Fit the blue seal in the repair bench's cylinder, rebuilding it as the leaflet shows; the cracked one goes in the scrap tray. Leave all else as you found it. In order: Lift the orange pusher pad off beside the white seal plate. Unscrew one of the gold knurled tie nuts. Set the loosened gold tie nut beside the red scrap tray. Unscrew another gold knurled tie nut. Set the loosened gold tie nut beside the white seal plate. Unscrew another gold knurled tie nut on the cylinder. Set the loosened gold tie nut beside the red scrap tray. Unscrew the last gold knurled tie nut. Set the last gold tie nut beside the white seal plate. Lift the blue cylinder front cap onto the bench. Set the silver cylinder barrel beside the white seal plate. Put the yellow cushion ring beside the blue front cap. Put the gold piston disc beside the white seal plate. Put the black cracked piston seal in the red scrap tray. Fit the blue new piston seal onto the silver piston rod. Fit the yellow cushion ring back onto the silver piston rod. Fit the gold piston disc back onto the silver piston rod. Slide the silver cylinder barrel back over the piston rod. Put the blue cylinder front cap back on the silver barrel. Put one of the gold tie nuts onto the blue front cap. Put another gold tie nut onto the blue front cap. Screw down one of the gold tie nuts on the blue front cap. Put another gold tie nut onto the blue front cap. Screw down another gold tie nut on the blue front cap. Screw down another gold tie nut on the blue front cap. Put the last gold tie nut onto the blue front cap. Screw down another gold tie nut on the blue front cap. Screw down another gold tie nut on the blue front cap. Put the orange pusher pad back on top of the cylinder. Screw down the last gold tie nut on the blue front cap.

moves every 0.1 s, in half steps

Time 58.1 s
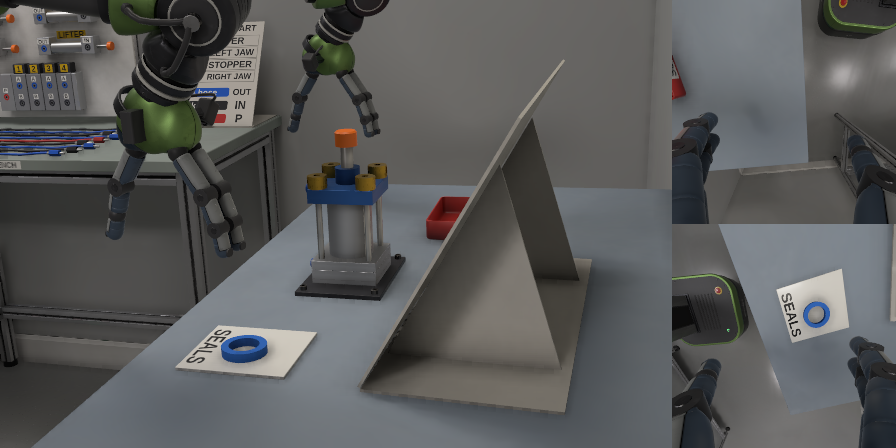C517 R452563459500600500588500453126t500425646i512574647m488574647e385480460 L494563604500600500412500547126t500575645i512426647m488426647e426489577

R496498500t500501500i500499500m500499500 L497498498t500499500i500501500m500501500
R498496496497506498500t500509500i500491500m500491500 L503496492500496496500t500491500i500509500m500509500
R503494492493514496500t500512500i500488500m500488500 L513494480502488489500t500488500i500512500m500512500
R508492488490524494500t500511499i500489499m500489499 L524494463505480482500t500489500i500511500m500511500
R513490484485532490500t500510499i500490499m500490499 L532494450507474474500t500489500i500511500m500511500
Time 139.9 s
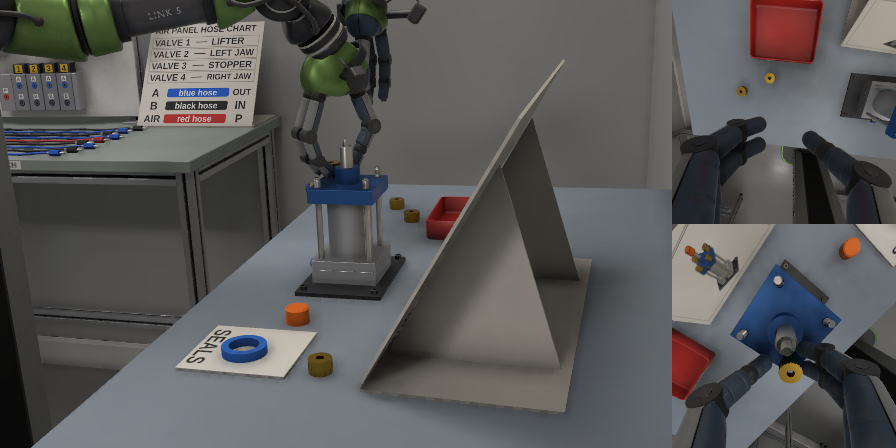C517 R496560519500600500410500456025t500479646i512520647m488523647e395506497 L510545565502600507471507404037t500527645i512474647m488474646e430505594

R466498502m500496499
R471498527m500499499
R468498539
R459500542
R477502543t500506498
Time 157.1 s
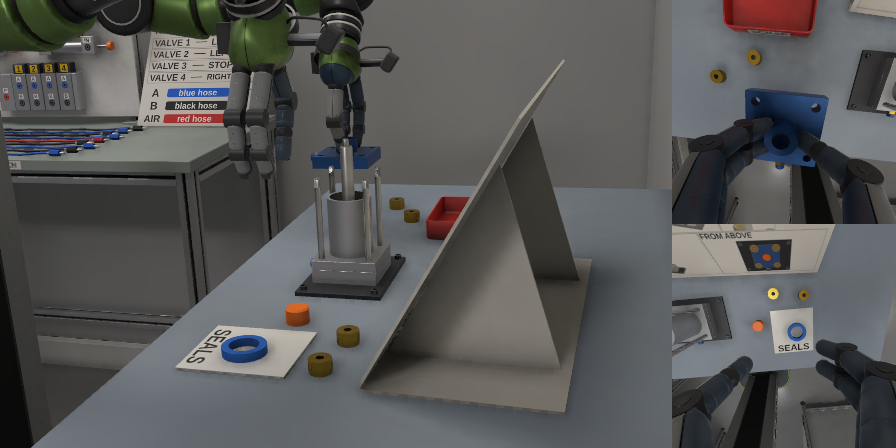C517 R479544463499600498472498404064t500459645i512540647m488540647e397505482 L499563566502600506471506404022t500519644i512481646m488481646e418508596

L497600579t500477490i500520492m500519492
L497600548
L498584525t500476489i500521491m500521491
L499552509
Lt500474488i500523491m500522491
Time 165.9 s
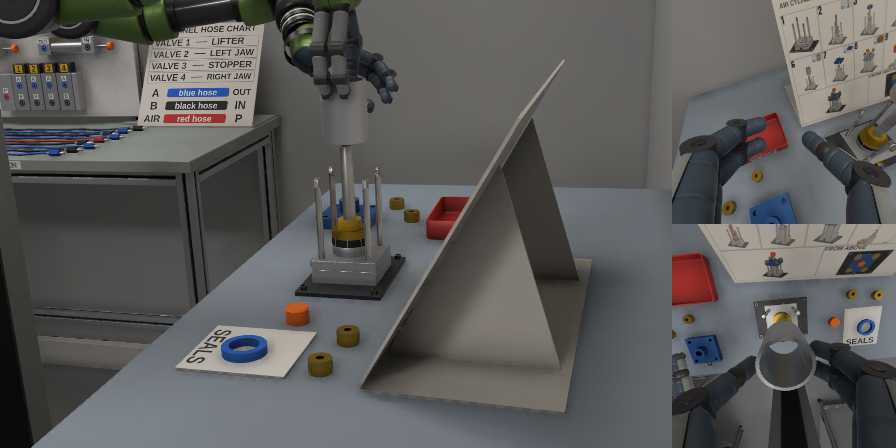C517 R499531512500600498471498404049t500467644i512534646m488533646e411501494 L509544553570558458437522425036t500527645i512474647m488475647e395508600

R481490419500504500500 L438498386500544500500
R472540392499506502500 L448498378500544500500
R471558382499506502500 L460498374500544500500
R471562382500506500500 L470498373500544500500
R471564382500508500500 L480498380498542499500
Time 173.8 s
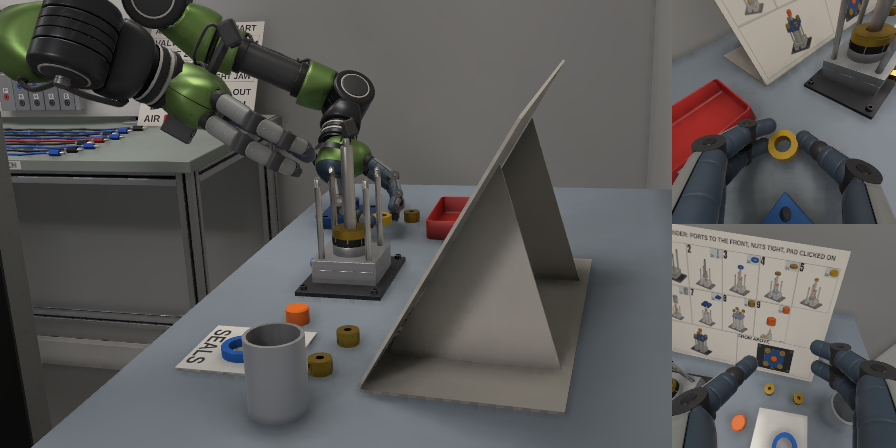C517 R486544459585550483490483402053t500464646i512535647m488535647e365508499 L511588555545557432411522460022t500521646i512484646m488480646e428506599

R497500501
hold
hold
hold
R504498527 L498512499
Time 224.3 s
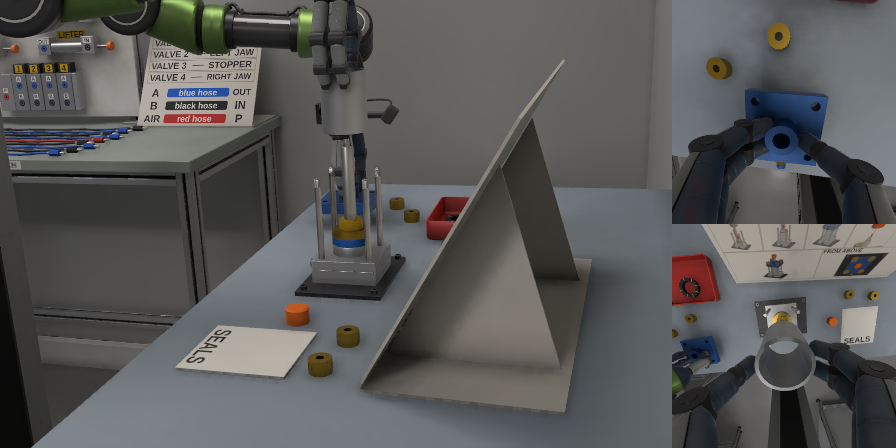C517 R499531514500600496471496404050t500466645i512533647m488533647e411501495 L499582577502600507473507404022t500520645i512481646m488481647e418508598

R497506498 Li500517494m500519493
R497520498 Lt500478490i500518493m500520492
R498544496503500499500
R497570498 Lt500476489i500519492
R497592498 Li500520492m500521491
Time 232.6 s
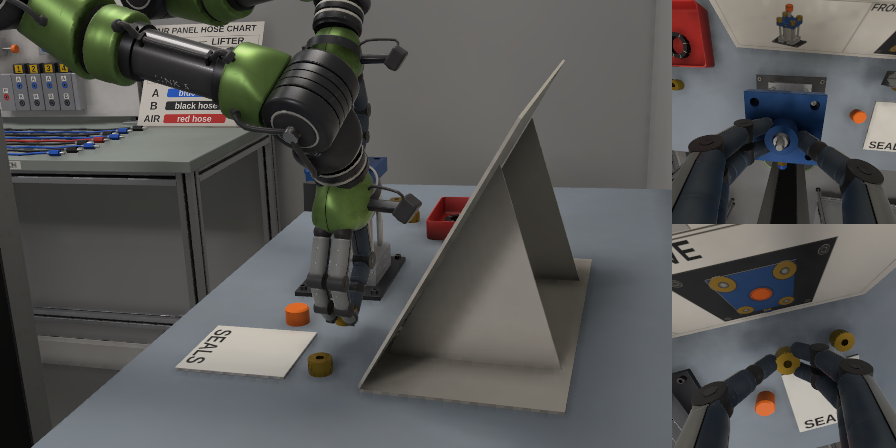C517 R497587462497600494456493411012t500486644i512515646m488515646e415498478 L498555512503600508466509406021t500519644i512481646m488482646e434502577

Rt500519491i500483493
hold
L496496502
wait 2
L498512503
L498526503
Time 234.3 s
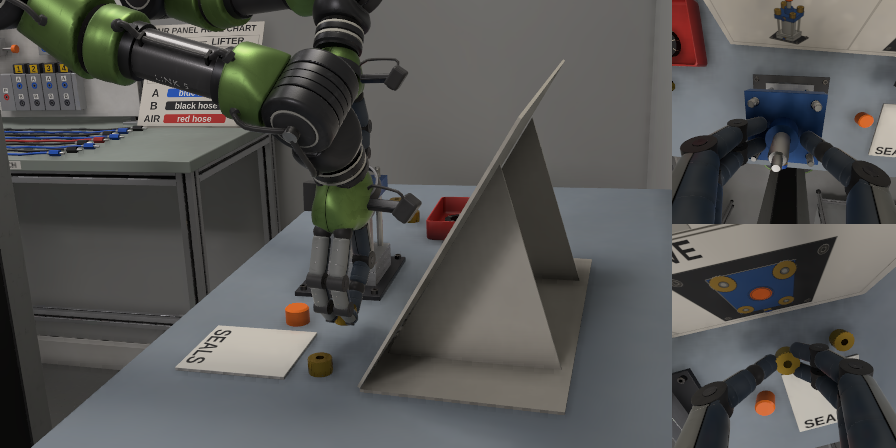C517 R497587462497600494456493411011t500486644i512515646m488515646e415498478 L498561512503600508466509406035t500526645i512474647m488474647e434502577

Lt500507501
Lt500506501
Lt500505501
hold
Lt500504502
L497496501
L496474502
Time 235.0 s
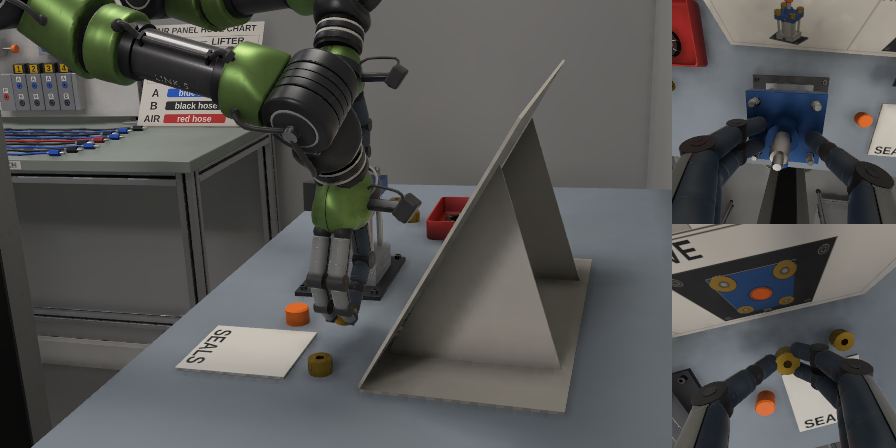C517 R497587462497600494456493411011t500486644i512515646m488515646e415498478 L498560512503600508466509406040t500530646i512474647m488474647e434502577

L497444501
L499406502t500497500
R498492503 L500390507t500495499
R500472514498498499500 L507416538498496499500
R502448530498494499500 L516460572500492500500t500494499i500504500m500505500
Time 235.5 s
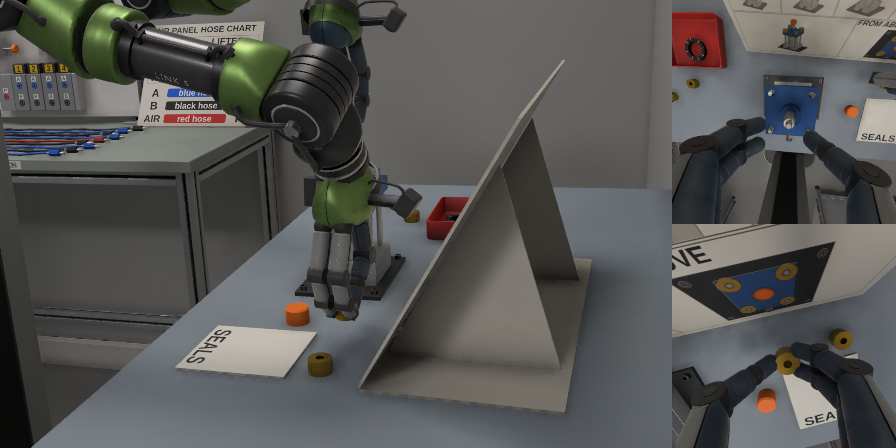C517 R497584463497600494456493410011t500486644i512515646m488515646e414498478 L499543515504600508467509406037t500528646i512474647m488474647e434502577

R508428558498488499500 L524508603500490500500t500494500i500505500
R512418581500482500500 L527536617499490502500t500495498i500503499m500503499
R515412598499478502500 L530552624499492502500t500484495i500511497m500512497
R516412605499476502500 L529556625500492500500t500494498i500504499m500505499
R516412605497476501500t500518492i500482492m500481492 L528558623500492500500t500488496i500510497m500510497
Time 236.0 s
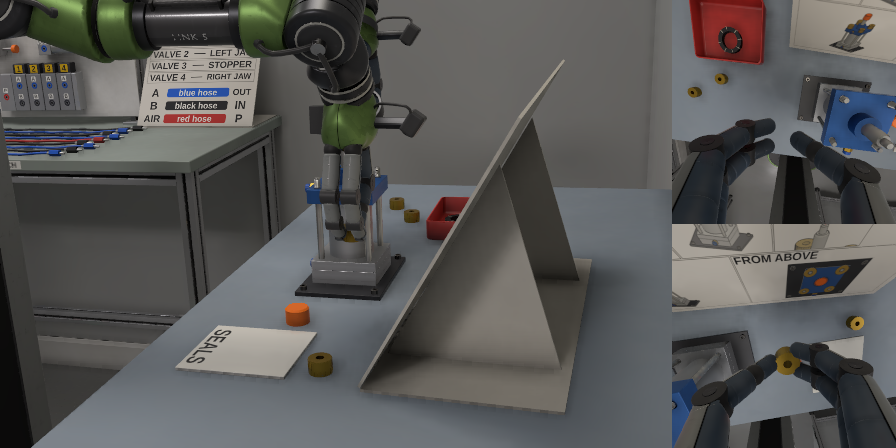C517 R500567481498600492469492405011t500486644i512514646m488515646e411500485 L505551540502600507473507404015t500515643i512483645m488484645e430505587

R517414603497478501500 L528558623500490500500t500507503i500496502m500495502
R516414601498478499500 L526558622500490500500m500494502
R515418598500478500500 L528556623501490498500
R512444584500482500500 L528556623501490498500
R509472563499486502500 L528558623500490500500m500499500
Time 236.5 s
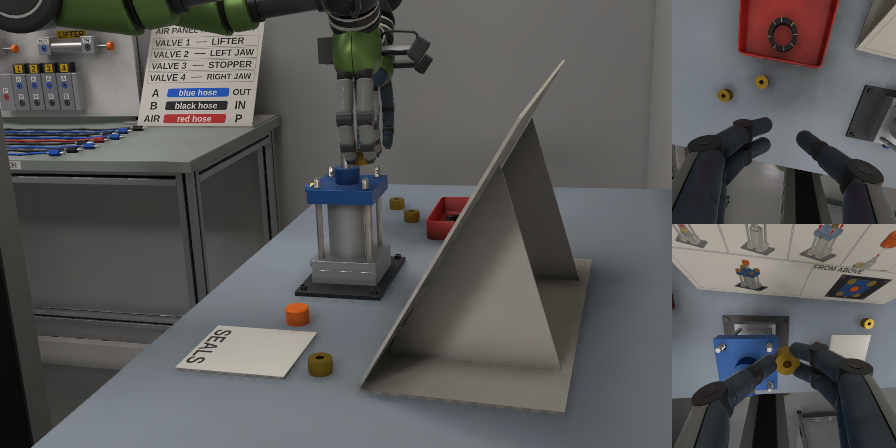C517 R504551501500599490484490402011t500486644i512514646m488515646e414499492 L512564566502600507480507402025t500521646i512480647m488479647e429506594

R502492537 L529558621500490500500
L529558618502492501500
R500498504503498499500 L526560614502492501500
Rt500518493i500483493m500482492 L524564603501492498500
L515568576501492498500
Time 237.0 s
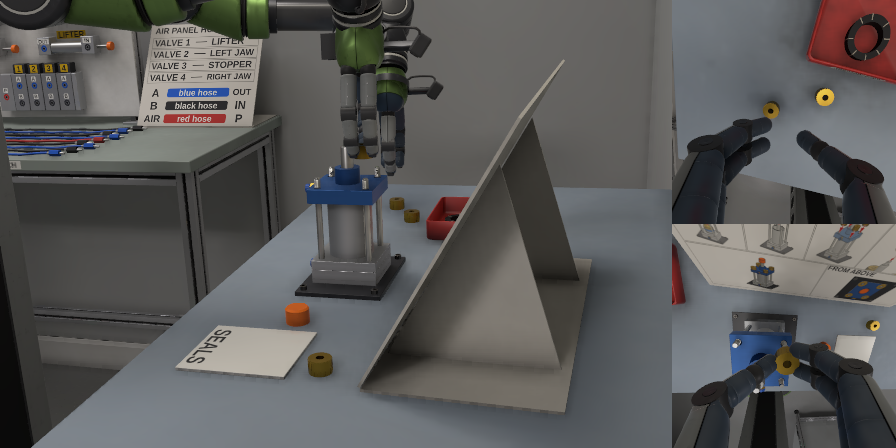C517 R504551504499600490487490401012t500485645i512514646m488515646e416499493 L518577590501600506487506401026t500522646i512479647m488479647e434504600

R497498498500500500500 L507564545
Rt500518492i500485493m500484493 L501546520
Rt500516493i500486494m500485494
Rt500515494i500487495m500486494
Ri500488495m500487494 L497498498
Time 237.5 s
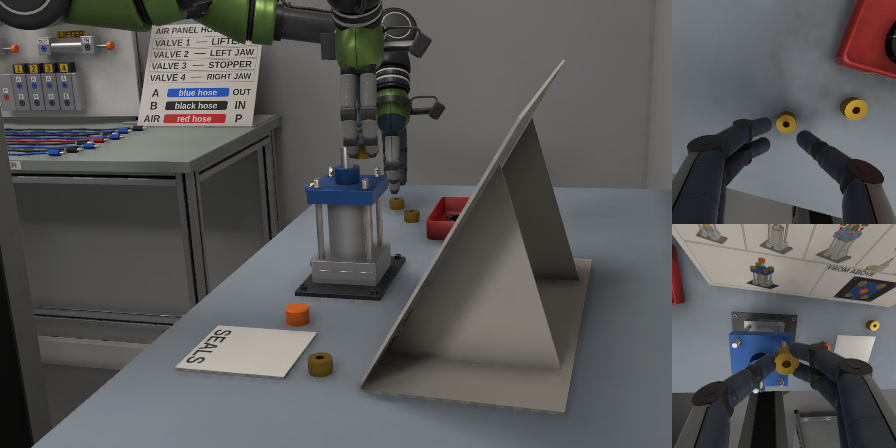C517 R504551504499600490487490401012t500485645i512514646m488514646e416499493 L519585594501600507488507401026t500522646i512479647m488479647e438503602

Rt500509497i500492497m500491496
hold
Rm500491497
L498498499
R498500499 L499498497
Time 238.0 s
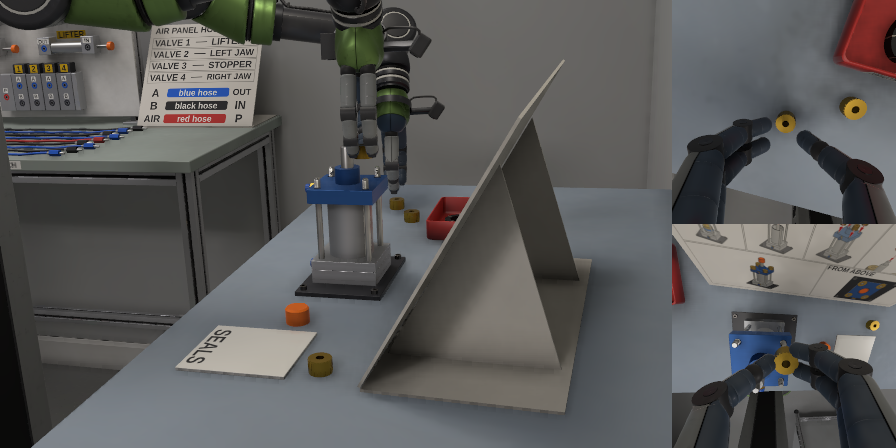C517 R504551504499600490487490401013t500484645i512514646m488515646e416499493 L519585594501600507488507401026t500522646i512479647m488479647e437503601

R497500498
L499498497
Rt500509497i500493497m500492497
hold
hold
R497510498506500499500 L498514499
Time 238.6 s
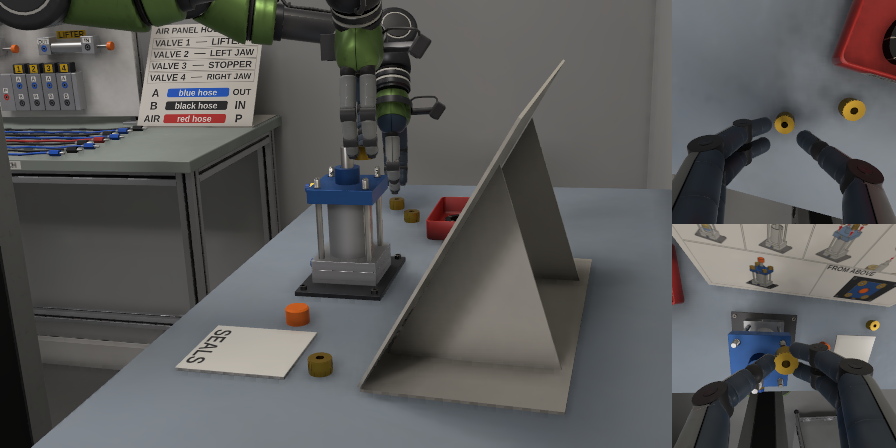C517 R504551504499600490487490401013t500484645i512514646m488515646e415499493 L519585594501600507488507401026t500522646i512479647m488479647e438503601

R498524496511500498500 L499528497
R496532495513500499500 L499534497
R496530495511500498500 L499528497
R498524496 L498524499
R497520498 L498522499t500496500i500504500m500504500
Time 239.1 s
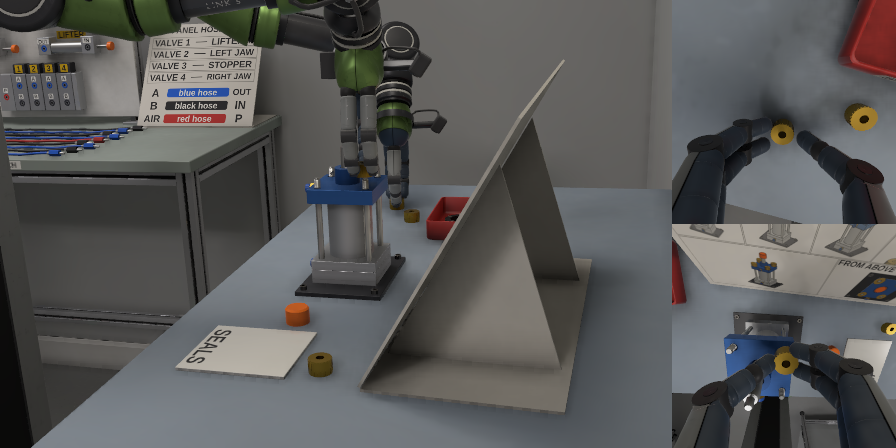C517 R504557503500600497487497401013t500484645i512514646m488515646e415499491 L520591594501600507488507401026t500522646i512479647m488479647e441502602

R497516501 L497516501t500495500i500505500m500505500
R497516501500508500500 Lt500495500i500505500m500505500
R498510499500542500500 L497502501t500496499i500503499m500503499
R499506497500584500500 Lt500484493i500512495m500512495
R498502499500614500500t500511496i500492497m500491497 Lt500472485i500522490m500521490
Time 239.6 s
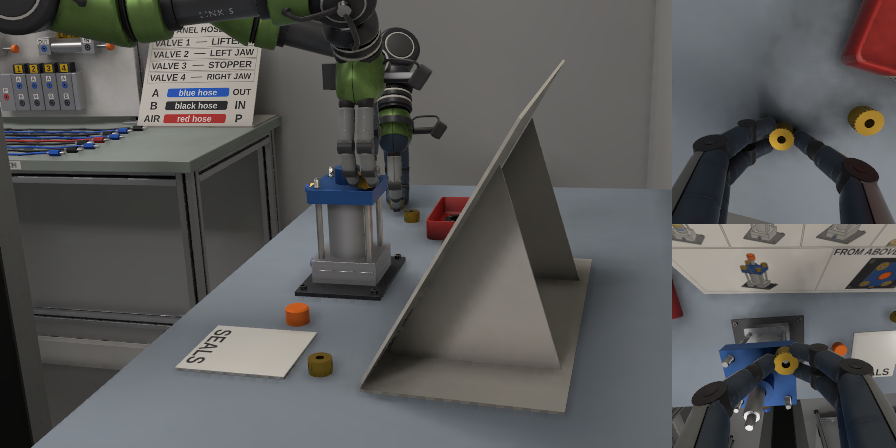C517 R504560503500600497475498403013t500484645i512514645m488515646e412500492 L520593594501600507488507401017t500517645i512483647m488483647e442501602

R498500499501620498500t500513495i500491497m500490496 Lt500471483i500524489m500523489
R498500499501588498500t500515493i500490496m500489495 Lt500470482i500525488m500525488
R498500499502548497500t500515494 Lt500470482i500526487m500526487
Ri500489496m500488496 L498492499i500527487
Rt500517493i500487495m500486495 L498482499t500472483m500527487
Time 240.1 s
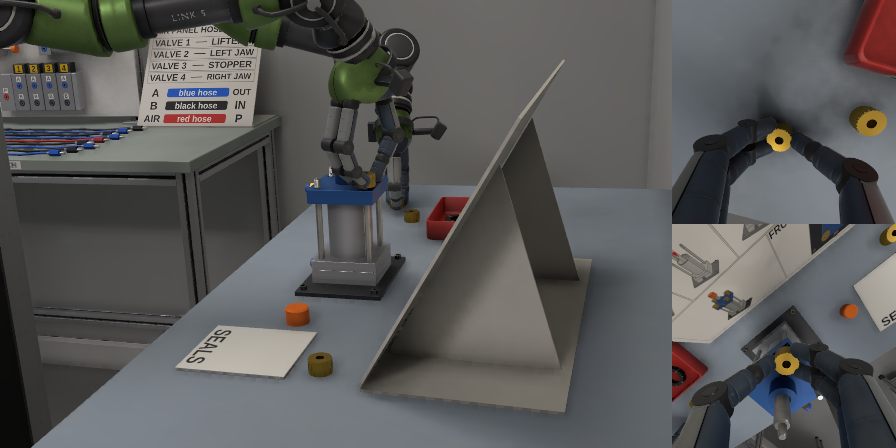C517 R505560503499600499422499438012t500485645i512514645m488515645e404503493 L519593594501600507488507401012t500513643i512484646m488484646e442501602

Rt500518492i500486494m500485494 L498466499
R496500500500500500500 L498458499
Rt500517492 L496466500
L497480501
hold
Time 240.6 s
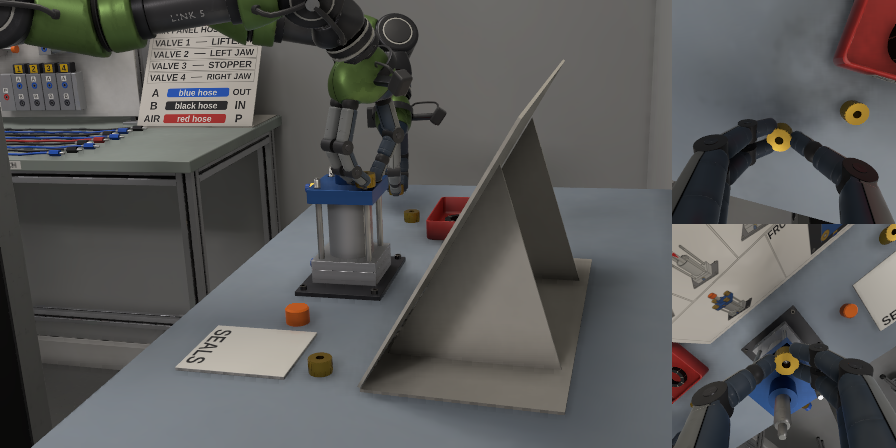C517 R505560503499600499422499438012t500485645i512514645m488514645e404503493 L519587594501600507488507401012t500513642i512484646m488484646e439503601

L498496499
Rt500519491i500486494m500485494
Ri500485494m500484494
Rt500510496i500492497m500492497 L495486490
Rt500499500i500499500m500499500 L490468475t500472485i500527486
Rt500498500i500501500m500501500 L482444455
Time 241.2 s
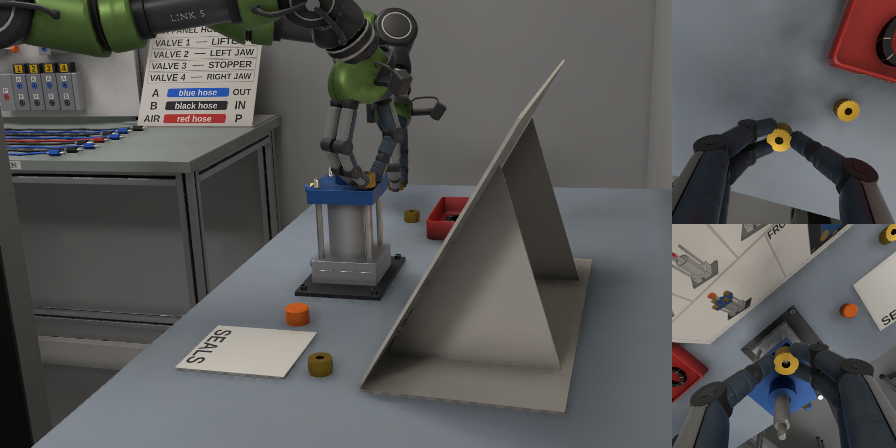C517 R505560503499600499422498438013t500484645i512514645m488515646e404503493 L519585592501600507488507401012t500513643i512484646m488484646e438503601

Rt500498500i500503500m500503500 L475422436
R498498499t500498500i500503500m500503500 L470406424
R498494499503500499500 L468400417499502502500
R493492507504500498500m500501500 L468400417
R484492525 L469402418
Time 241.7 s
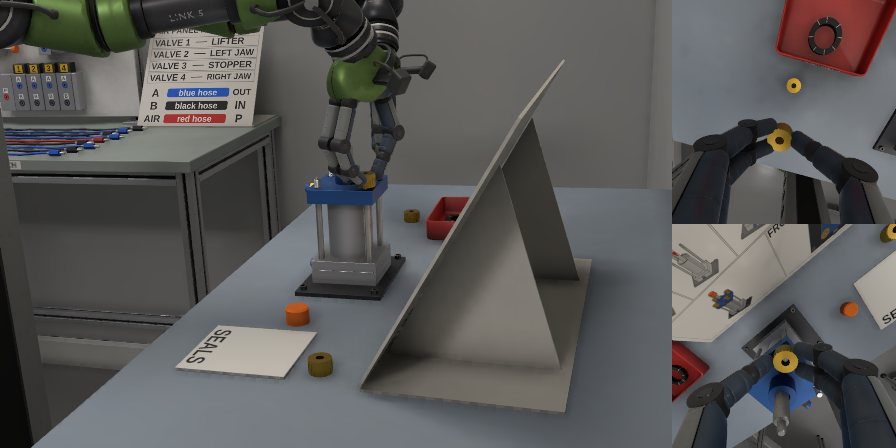C517 R504559504500600500422500438020t500481645i512518646m488518646e404504493 L513565575501600507487507401012t500514643i512485646m488485646e429506597

R474496526m500499500 L471412427
R465498506 L477424440
R478498483i500497499 L481446459
R501500469t500499500m500501500 L488470478500502500500
R518500461i500501500
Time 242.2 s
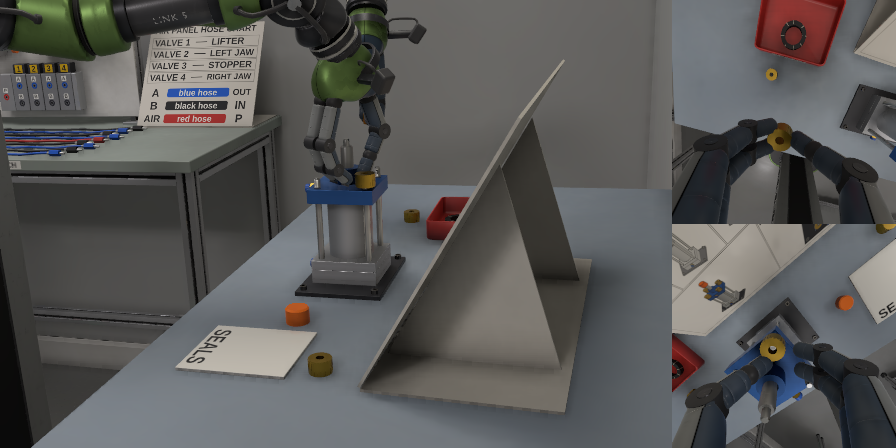C517 R500559504500600501422500438021t500480645i512518645m488517646e400505493 L509552566501600507487507401012t500514643i512485646m488485646e427506595

R520500446 L499498497
R525500450
R538500474t500508498
R533500512t500509498
R512496541t500504499m500501500
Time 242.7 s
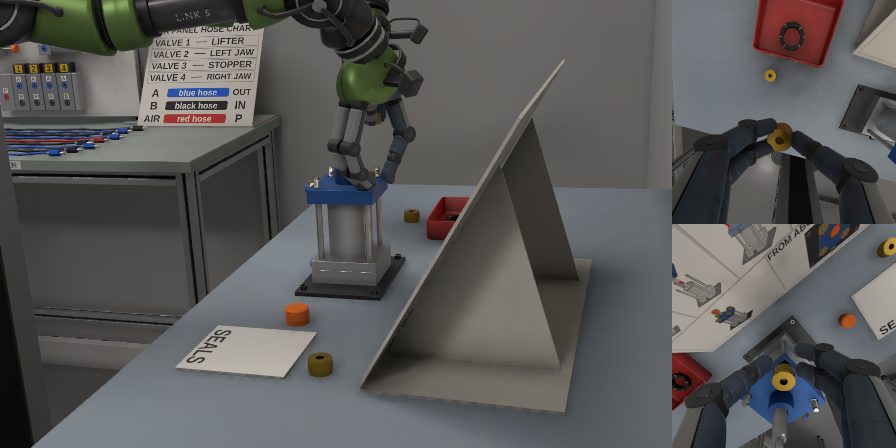C517 R508559499500600501422500438020t500481645i512519646m488518646e407503492 L510552565501600507486507401012t500514643i512485646m488485646e427506595

R481498555t500499500i500501501m500501501
R463498554m500500501
R456498536
R455500504
R472500480i500496499
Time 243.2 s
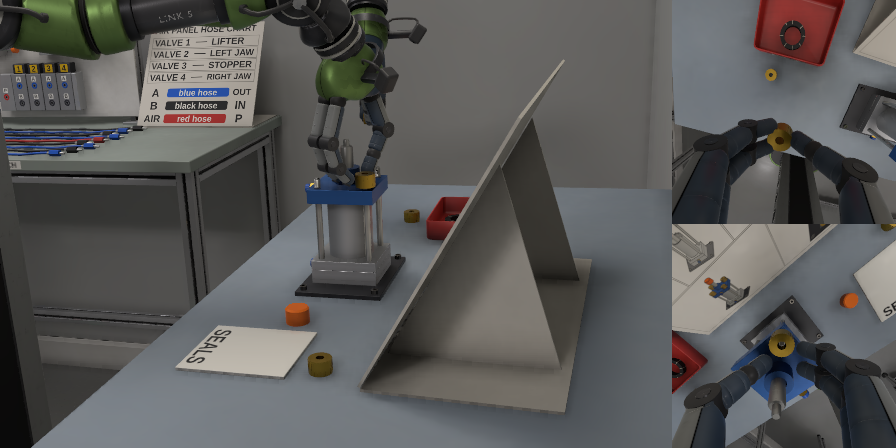C517 R500559506500600500422500438024t500479645i512521647m488520647e401505494 L509552565501600507487507401012t500514643i512485646m488485646e427506595

R502500468i500498500
R519498460
R520498446
R522500450t500503500
R536500478t500507499i500501500 Lt500473486i500528486m500527486
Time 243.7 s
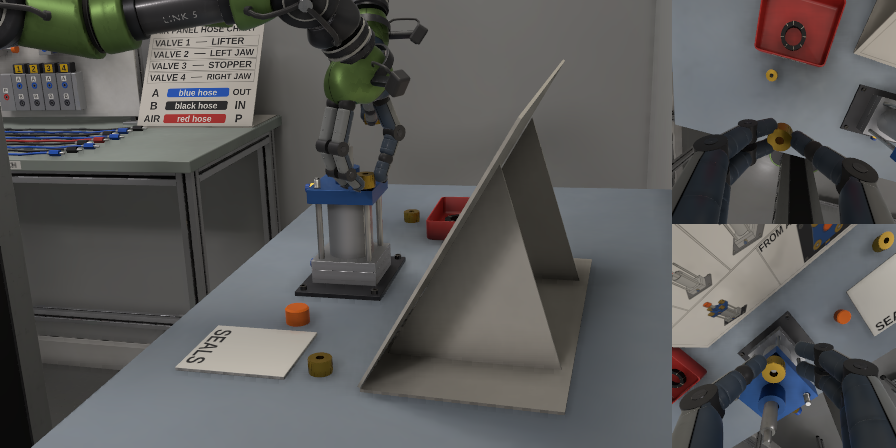C517 R504559499500600500422500438029t500473646i512519647m488519647e403504492 L510552566501600507487507401012t500514643i512485646m488485646e427506595

R532500513t500508499
R513496542t500503500
R481498555m500501500
R463498554t500499500 Lt500472484i500526486
R454498535m500496499
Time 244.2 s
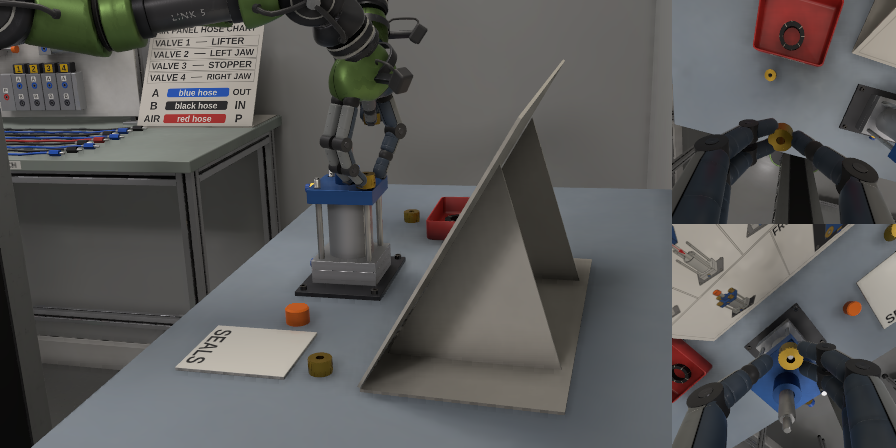C517 R505559505500600500422500438025t500480646i512522647m488522647e404503493 L509552565501600507486507401012t500514643i512486645m488485645e427506595

R456500502
R472500480t500499500i500496499
R502500468
R519500460i500499500
R520498446
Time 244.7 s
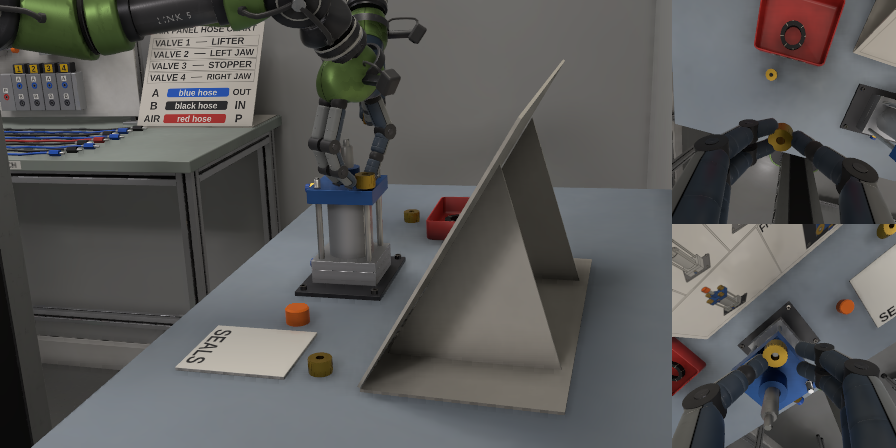C517 R501559503500600501422501438027t500476646i512520647m488520647e401505493 L509552565501600507487507401012t500514643i512486645m488485645e427506595

R521500452
R536500478t500507499
R532500513t500508498
R513496542t500504499
R481498555t500500499
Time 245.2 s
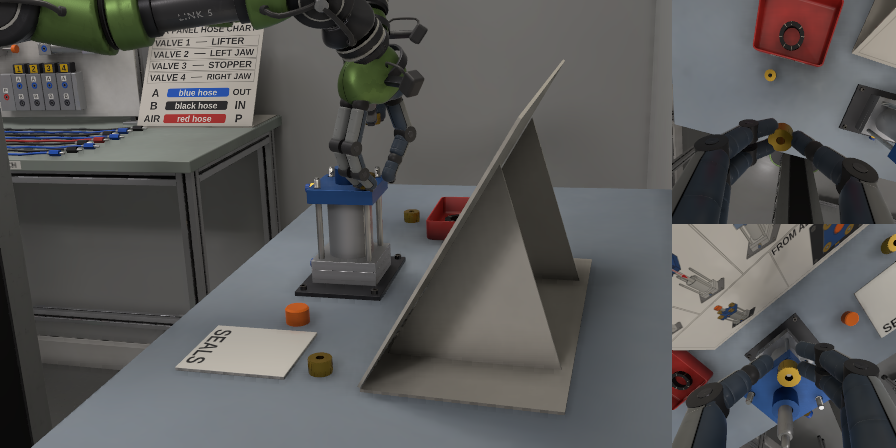C517 R507560501500600500422500438023t500481645i512520647m488522647e407502492 L509552565501600507487507401012t500514643i512486645m488485645e427506595

R463498554t500499501
R454498535
R455500504t500499500
R472500480i500496499
R502498468
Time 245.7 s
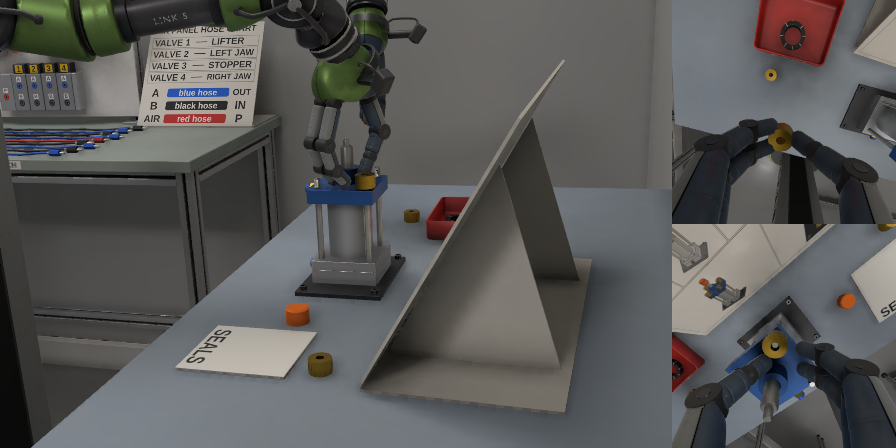C517 R500560505500600500422500438024t500479645i512520647m488520647e399505494 L509552565501600507487507401012t500514643i512486645m488485645e427506595

R519498460i500500499
R520498446
R521500452
R536500478t500507499
R532500513t500508499
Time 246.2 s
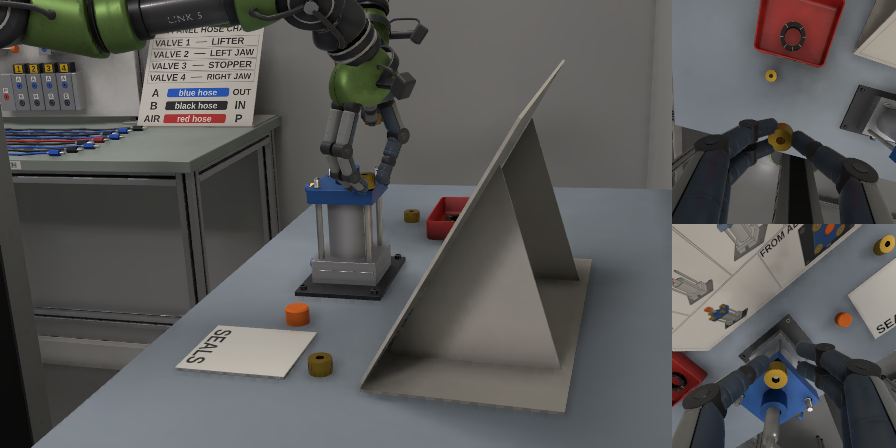C517 R506560498500600501422500438025t500478646i512520646m488520647e404503492 L510552565501600507487507401012t500514643i512486645m488485645e427506595

R513496542t500503500
R481498555
R463498554t500499500
R454498535t500499500
R456500502i500498500
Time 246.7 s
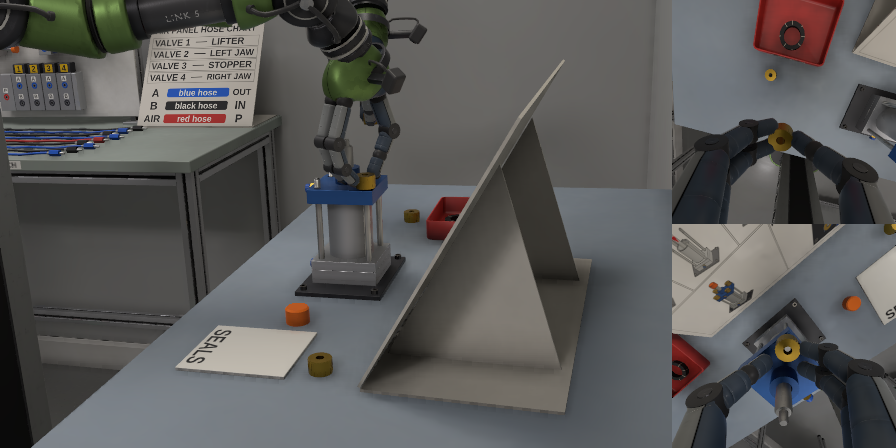C517 R503559506500600500422500438025t500480646i512523647m488520647e402504494 L509552565501600507487507401012t500514643i512486645m488485645e427506595

R472500480
R502500468
R519498460
R520498446
R521500452
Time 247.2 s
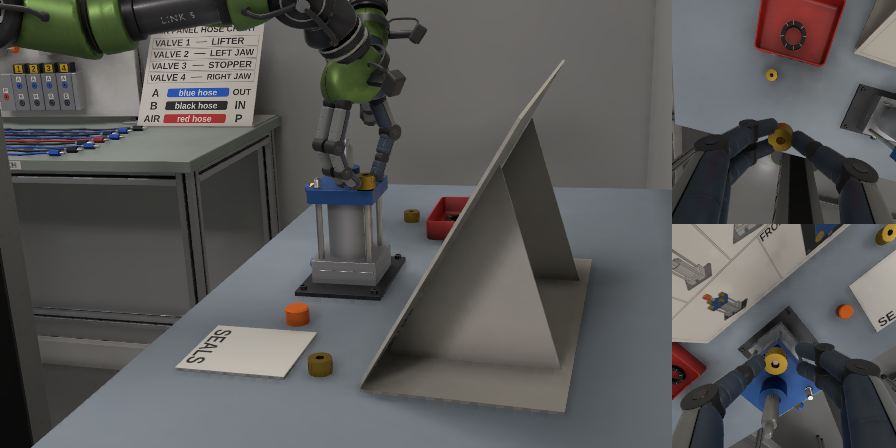C517 R503559500500600500422500437030t500473647i512520646m488520647e402504492 L509552566501600507487507401012t500514643i512486645m488485645e427506595

R534500477t500507498
R532500513t500508498
R513496542t500503499
R488498545t500500501
R477498528t500499500
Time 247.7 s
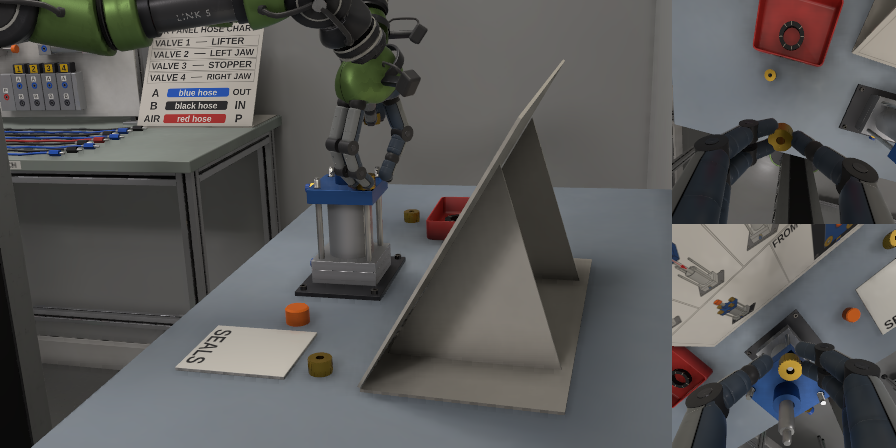C517 R506560503500600500422500438024t500480645i512520646m488523648e406503493 L509552565501600507486507401012t500514643i512486645m488485645e427506595

R480498509t500499500 Lt500472485i500527485
hold
hold
hold
hold
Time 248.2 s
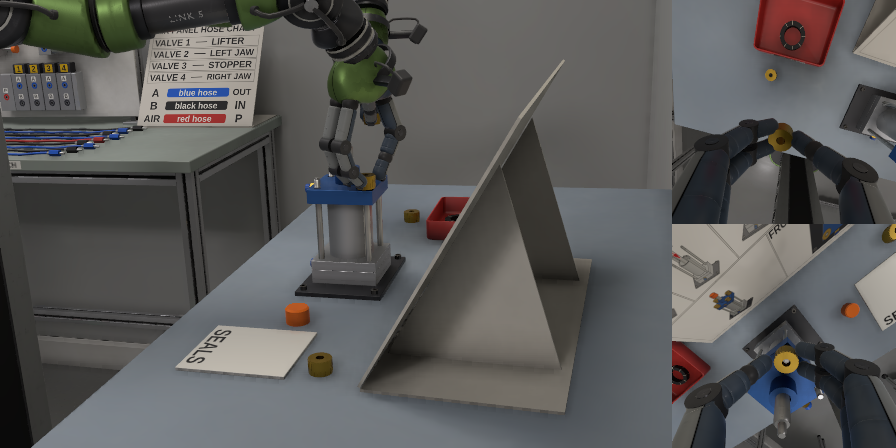C517 R505560503500600500422500438023t500479645i512520646m488520647e404504493 L509552565501600507487507401012t500514643i512486645m488485645e427506595

R496498500
R495498504
R485498519
R478500531
R469500515
